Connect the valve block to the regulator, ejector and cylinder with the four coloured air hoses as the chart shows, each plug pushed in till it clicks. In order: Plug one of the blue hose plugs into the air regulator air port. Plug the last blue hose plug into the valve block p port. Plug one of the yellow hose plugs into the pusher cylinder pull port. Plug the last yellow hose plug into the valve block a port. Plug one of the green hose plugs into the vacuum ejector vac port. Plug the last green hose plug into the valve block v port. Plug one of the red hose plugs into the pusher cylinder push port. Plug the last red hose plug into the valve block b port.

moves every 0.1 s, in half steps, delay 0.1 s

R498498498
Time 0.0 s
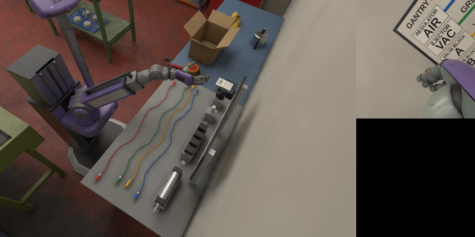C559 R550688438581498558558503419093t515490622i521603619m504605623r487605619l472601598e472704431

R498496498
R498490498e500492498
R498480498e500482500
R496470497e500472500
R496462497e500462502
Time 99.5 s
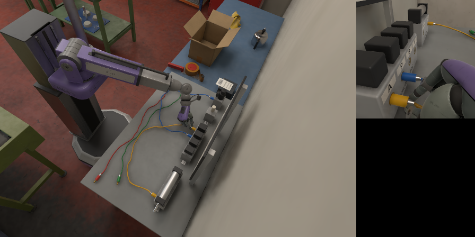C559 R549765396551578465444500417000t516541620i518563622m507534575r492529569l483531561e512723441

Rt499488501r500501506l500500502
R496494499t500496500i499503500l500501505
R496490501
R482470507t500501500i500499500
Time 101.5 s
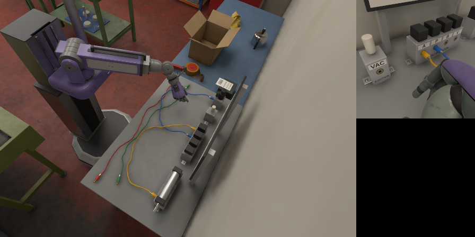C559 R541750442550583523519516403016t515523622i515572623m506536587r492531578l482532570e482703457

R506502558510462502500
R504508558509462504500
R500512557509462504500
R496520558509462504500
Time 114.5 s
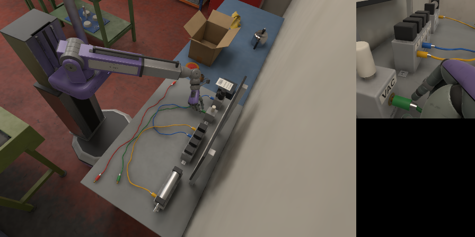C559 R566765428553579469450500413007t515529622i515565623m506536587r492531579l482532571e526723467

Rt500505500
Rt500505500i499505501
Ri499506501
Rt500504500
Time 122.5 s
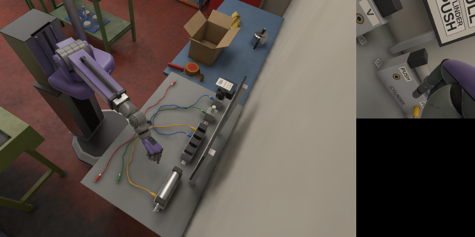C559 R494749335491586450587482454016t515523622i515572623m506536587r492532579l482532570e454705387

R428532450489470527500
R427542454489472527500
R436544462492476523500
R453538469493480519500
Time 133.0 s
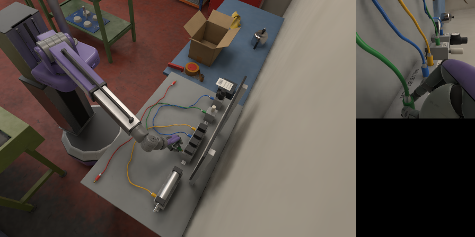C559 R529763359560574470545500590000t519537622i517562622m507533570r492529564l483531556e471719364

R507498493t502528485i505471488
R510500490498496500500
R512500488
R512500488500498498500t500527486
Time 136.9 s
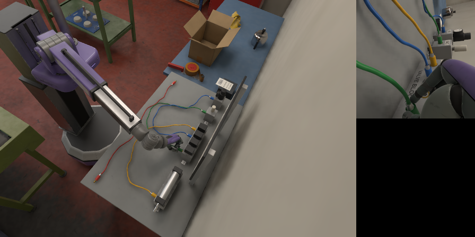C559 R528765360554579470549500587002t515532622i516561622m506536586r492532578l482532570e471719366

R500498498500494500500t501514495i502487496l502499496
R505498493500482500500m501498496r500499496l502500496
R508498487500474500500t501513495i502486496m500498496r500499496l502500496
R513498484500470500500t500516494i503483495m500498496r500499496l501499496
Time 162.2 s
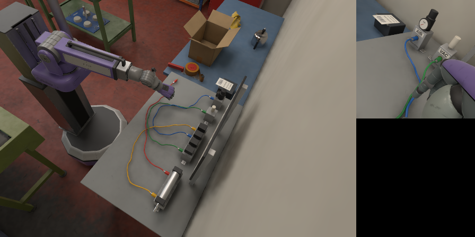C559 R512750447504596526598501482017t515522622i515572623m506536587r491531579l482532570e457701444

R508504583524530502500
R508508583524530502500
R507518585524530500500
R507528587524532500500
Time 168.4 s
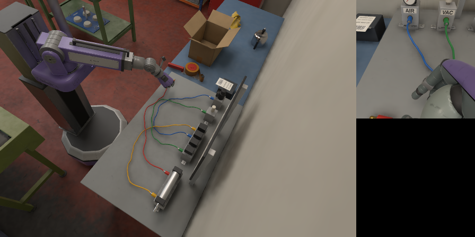C559 R515761480520581555574525437014t515525622i515571623m506537587r492531578l481532571e458711468

R491506515507488505500
hold
hold
hold
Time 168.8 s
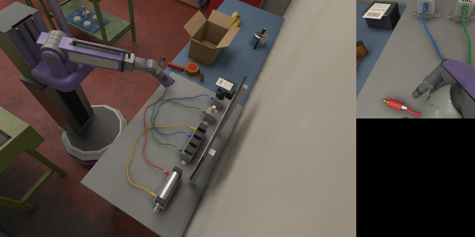C559 R513763485511579560578531446016t515523622i515572623m506537587r492531578l481532571e459712467

R503504507495500493500t500503500i500498500
R510512514489500484500
R513518519485500479500
R511520520485500479500
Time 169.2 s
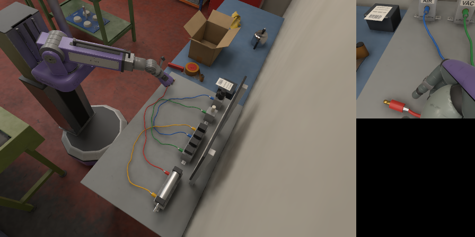C559 R515765486516581556580523444013t515525622i515570623m506537587r492531578l481532571e457715471

R511520518487500481500
R511522518489500482500
R509528516490500486500
R506530513494498491500
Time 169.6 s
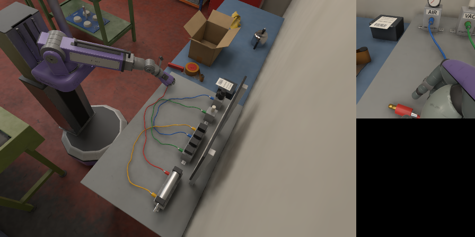C559 R518769490527583549582507443013t515526622i515570623m506537587r492531578l481532571e456722477

R503526507
R502518502
hold
R498502498
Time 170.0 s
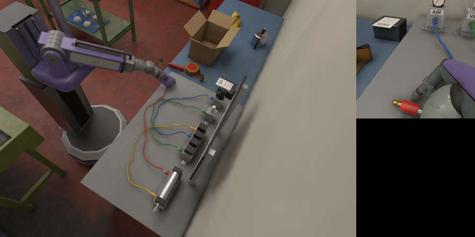C559 R519774492528583547583504444013t515526622i515570623m506537587r492531578l481532571e456725478

hold
hold
hold
Rt500503500i501494499
Rt500504500i501492499
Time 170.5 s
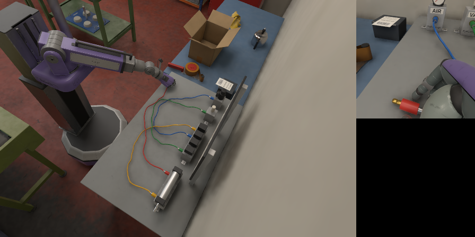C559 R519775492528583547583504444013t515526622i515570623m506537587r492531578l481532571e456726478

Ri501494499
Rt500504500i499500500
Rt499504500i499501500
Rt499504500
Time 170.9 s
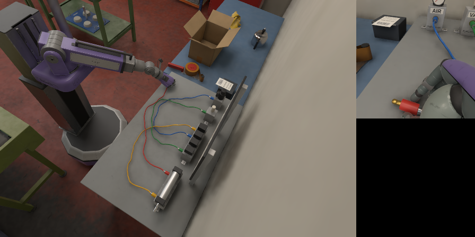C559 R519775492528583547583504444005t515531622i515564622m506537587r492531578l481532571e456726478

Rt500504500
Rt500504500
Rt500504500
Rt500499500
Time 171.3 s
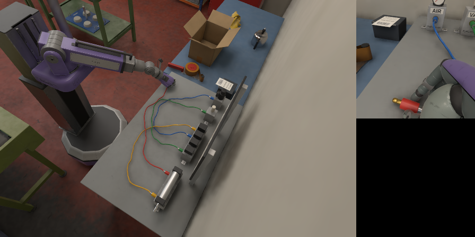C559 R519775492528583547583504444001t515534622i515564622m506537587r492531578l481532571e456726478

Rt500500499i500504500
Rt501508497i501495499m501499498r500499498l501500499
Rt502516494i502487497m501498496r500499496l502499496
Rt503520492i503482496
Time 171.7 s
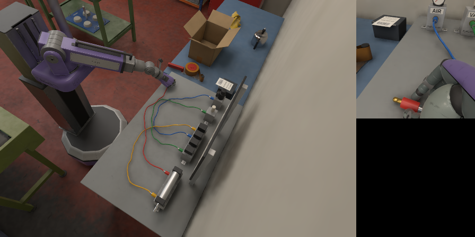C559 R519775492528583547583504444000t515537621i516565622m506536586r492531577l482532570e456726478

Rt502517492i503483495m500498496r500499496l502499496
Rm500498496r500499496l502499496
R498478489500504500500t502516493i502482495m500498496r500499496l501499496
R499442471500512500500m500499496r500499496l501499496
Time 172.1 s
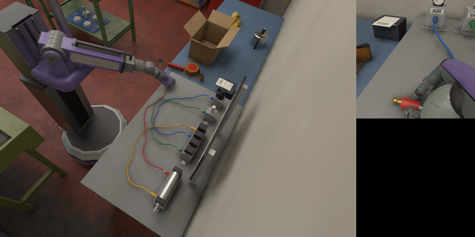C559 R519775491528583547582504444000t516539620i517564622m507534581r492530573l483531564e456726478

R499418449500520500500m500499496r500499496l501499496
R502416431500526498500m500499496r500499496l501500497
R505430416498532498500m500499496r500499496
R505448403498536500500m500499496r500499496l500501499
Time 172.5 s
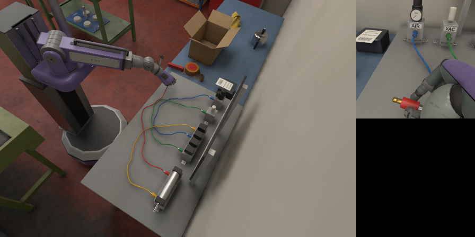C559 R520758478537583541571504430000t516539620i516564622m507533576r492528568l484530559e454712473

R502466397498540500500m500499496r500500496l500501499
R497482392498540500500
R493492391498540500500m500500497l500501499
R491498389498540500500r499500497
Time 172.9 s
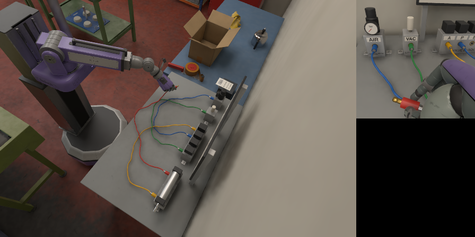C559 R520753459545584531553503415000t516539620i516564622m507532573r492528566l483531558e455708467

R491500389498542500500
R493500389496540499500
R495498389496540499500
R497498390498540500500
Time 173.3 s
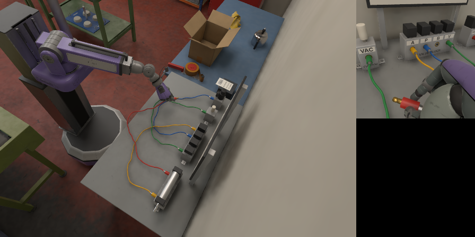C559 R519753436552584517527502404000t516539620i516564622m507532571r492528564l483531557e457708457

R499500390498542500500
R499500390498542500500
R500500388496542499500
R500498388496540499500
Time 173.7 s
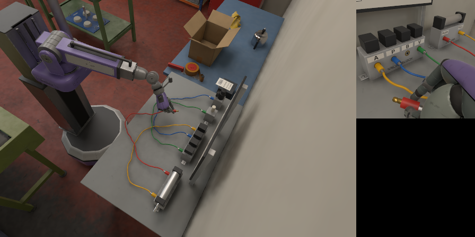C559 R519753414555583501500502400000t516539620i516564622m507532571r492528564l483531557e463709447

R501498391498540500500
R501500391498540500500
R511510392498540500500
R526526399498540500500
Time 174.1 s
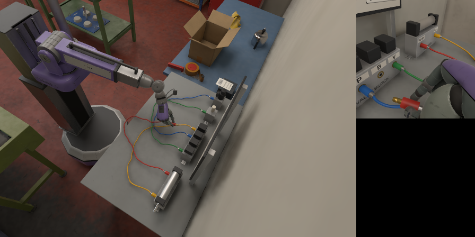C559 R519753391553583485472501404000t516539620i516564622m507532571r492528564l483531557e472709435

R539538420498534500500
R542544447498524500500
R538540468498514500500
R527530483498508500500
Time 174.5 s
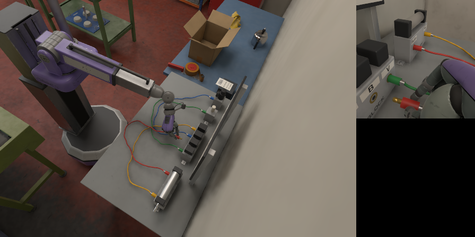C559 R527761376549583474453500412000t516539620i516564622m507532571r492528564l483531557e487716424

R516516491500506500500
R507506497t502515494m500500499
R500500498500500500500
hold
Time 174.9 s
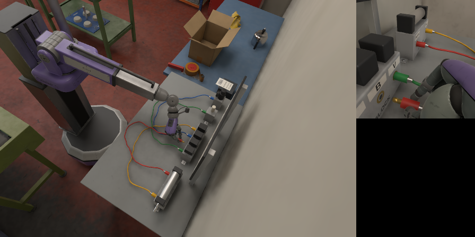C559 R530764374548583472450500413000t516538621i516564622m507532570r492528564l483531557e493720422

hold
R502498498
R507498497502502502500
R513498496
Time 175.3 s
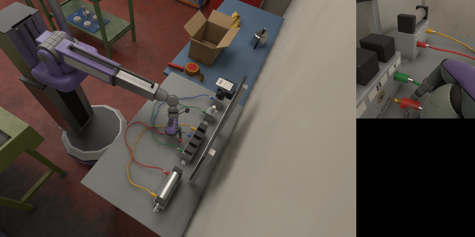C559 R531764374548583472450500413000t516538621i516564622m507532570r492528564l483531557e494720421

R517498495501502504500
R516498493
R514496492
R510496492
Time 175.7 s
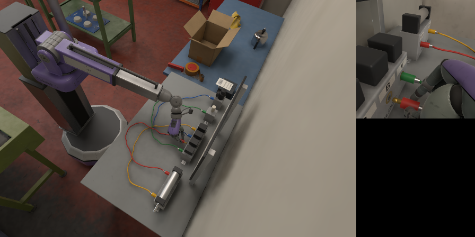C559 R534765373546584472449499414000t516538621i516564622m507532570r492528564l483531557e498720420

R510496492
R507498493
R507498495
hold
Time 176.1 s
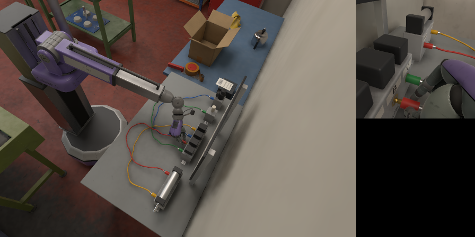C559 R536764372546584472449499414000t515538621i516564622m507532570r492528564l483531557e501720419

hold
hold
R500498498t504522490i504474491
Rt505524488i505472489
R503498496500502498500t504524488i504471489
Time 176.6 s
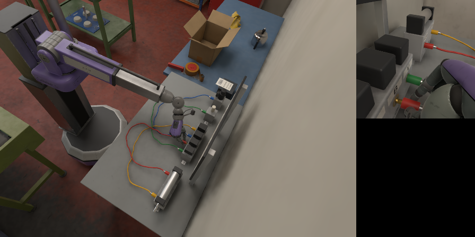C559 R536764371546584472449499414000t515539621i517564623m507532570r492528564l483531557e501720419

R509498496500504498500t505524488
R513498494500508500500
R518500493500510500500
hold
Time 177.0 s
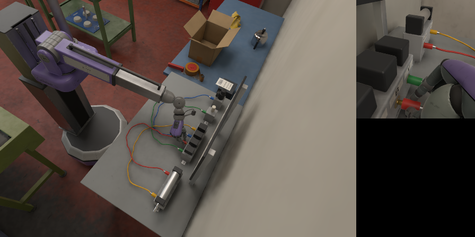C559 R538764371545584471446499416000t514539621i517563622m507532570r492528564l483531557e505720418

hold
hold
R500500500t507519492i503478493
R496500501t502507498i500492498r500500499
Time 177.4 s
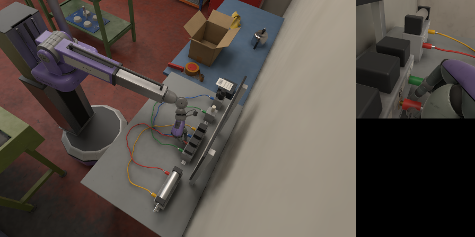C559 R538764370544584470444499417000t513539620i517563622m507532570r492528564l483531557e506720418

R496500501t499500500i499500500r500500499
Rt499499500i499501500r499500500
Rr499500500
R496498499t500499499i501500500r500500499
R489500502497496495500t499498499i500502500r500500499
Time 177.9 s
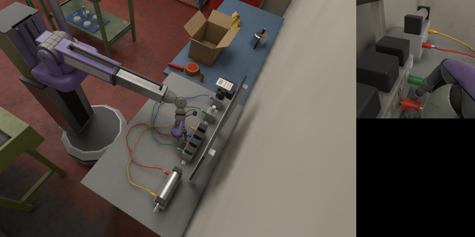C559 R538764371544584470444500417000t513537621i517565623m507532570r491528565l483531557e505719419

R483504505496492491500
R477504506494488489500
R479502504494488489500
R485502503i500499500
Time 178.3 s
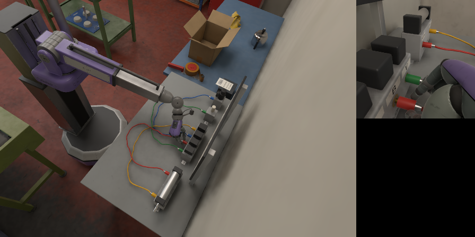C559 R536765372550581470448500414000t512535620i517567623m507532570r492528565l483531557e499721420

R493500503499498496500t501500500i500498500m500500501r500500501l500500501
Rt502495501i499500500m500500506r500501505l499501504
Rt502493501m500502511r500501506l500500506
Rt502494501m500502508l500500510
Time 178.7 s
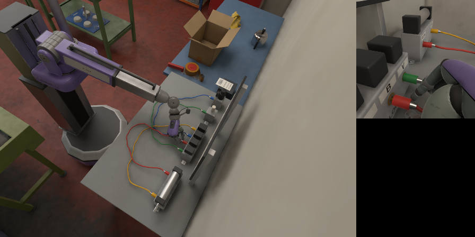C559 R534765372554579470451500413000t513534620i516566623m507532572r492528566l482531558e495723421

Rt501502501i499499500m499504511r500502509l500501511
Rt501504501i500498500
hold
Rt500505500i500496499
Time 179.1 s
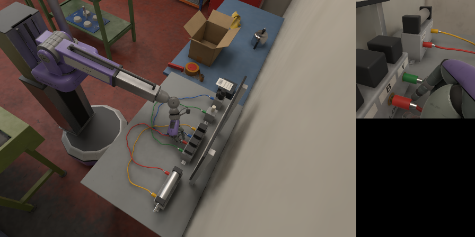C559 R534765372554579470451500413003t515532622i515566623m506536585r492531577l482532570e495723421

Ri500495499
Rt500504500i500497500
Rt501500500i500504501
Rt502508496i501495499m500499498r500500498l501500499
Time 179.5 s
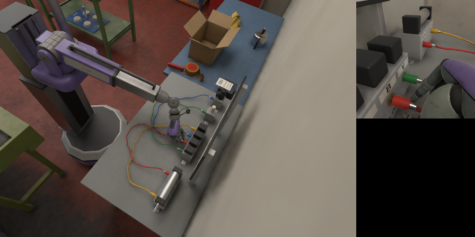C559 R534765372554579470451500413000t515535622i516563622m506536586r492531578l482532570e495723421

Rt502513495i502490498m501498496r500499496l502499496
hold
R502498498500506500500i501489497m501498496r500499496l502499496
R509498496498518500500t502512495i501486496m500498496r500499496l502499496
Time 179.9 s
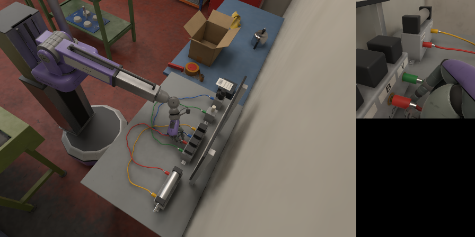C559 R534765372554579470451500413000t515539621i516563622m507535583r492530575l483531567e496723421

R515498495498526500500t503515493i502484495m500498496r500499496l501499496
R521498496500530500500t505518492i503481494m500498496r500499496l501499496
R523500494500526500500t507520491i504478493m500499496r500499496l501499496
R523500494500520500500t507522489i504475491m500499496r500499496
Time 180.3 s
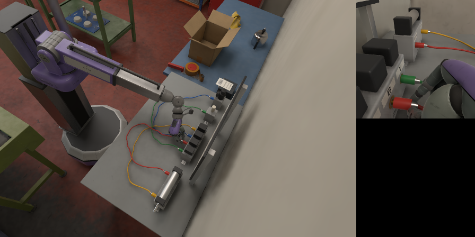C559 R535765372548579462438499422000t511540620i516563622m506534581r492529571l484530562e503723422

R523502494500514498500t508523489i505473491m500499496r500499496l500500498
R521500496500512498500i502473490m500499496r500499496
R517502497m501499496r500500496l500501499
R514506499500504500500
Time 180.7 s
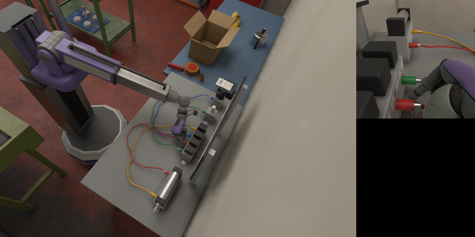C559 R538764371543579456429500430000t506543618i517563623m506535579r492528568l483530559e510723422

Rt514519491i503472490m501499496l500501499
hold
Rt512518491m500499496r499500497
hold
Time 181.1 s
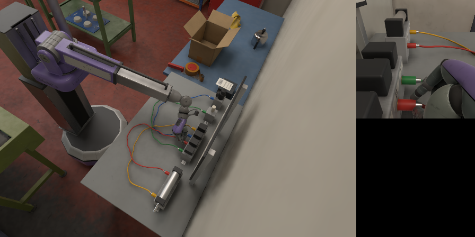C559 R538764371542579455427499432000t505545617i516565623m507535576r492528565l483531557e512723422

R504504499502492498500
R496504499502478498500m500499498r500501498
R490504500500468500500
R487502502500470500500
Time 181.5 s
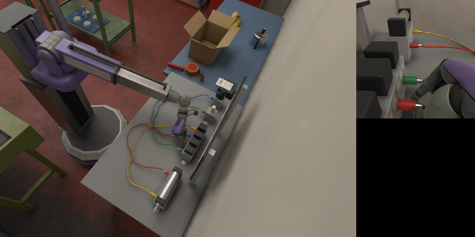C559 R538764371545579458432500427000t505544618i516564623m507535573r492528564l483531557e509722422

R489502502500480500500t511520490i505473490m500499498
hold
Rt510525488i505470488m500499498
R495500503502498500500
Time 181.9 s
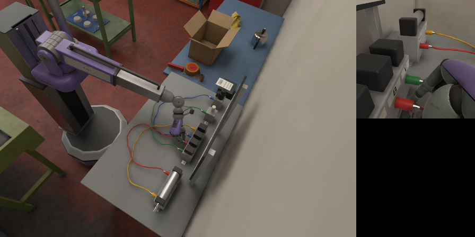C559 R537765372550579464443499418000t509542619i516563622m507534571r492529564l483531557e501722422

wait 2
Ri502470488m500499499
R498500502t507513494i501480494m500500503r500500502l500500502
Rt505488502i498504500m500502508r500499506l500500505
Rt504466503i497523500m500502510r499501508l500501509
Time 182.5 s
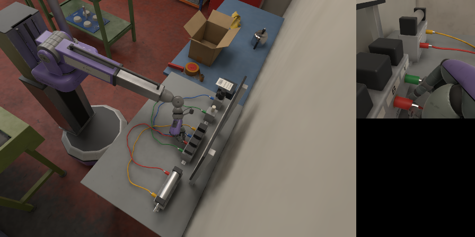C559 R536765372550579465444499417000t511542620i519564623m507533571r492529565l482531557e501722422

Rt504462502i497528499m500502509
Rt502470500i498525499m499502508r500501504
R498498498t501486499i499510499m499502507r500501503
Rt502487499i500501500r500501503l500501502
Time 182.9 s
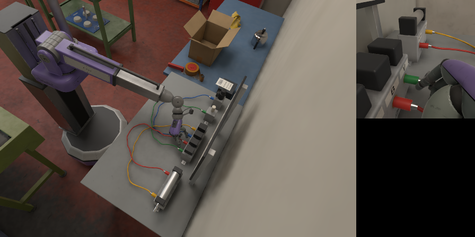C559 R536765372550579465444499417034t514514622i515590622m506535583r492530573l482532565e501722422

Rt501486499r500501503l500501502
Rt502484499r500501503l500501502
Rt502483499l500500504
Rt502482499i499501500l500500504
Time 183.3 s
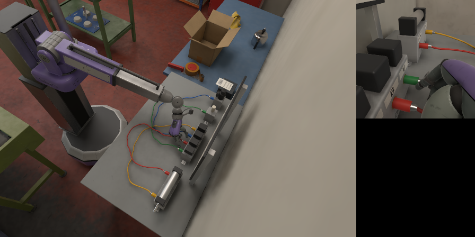C559 R536765371550579465444499417036t515512622i516589622m506536586r492531577l482533568e500722421

Rt502482499
R503494505t502481498
R501486508t502480498
R483460517t502480497
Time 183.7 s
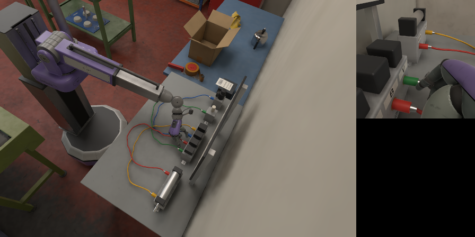C559 R536764371550579465444500417040t516508622i515590622m506536586r492531578l482532570e500722421

R463436528t501481497
R443422535t500489498
R433422535t498508501
R431424536t498513502
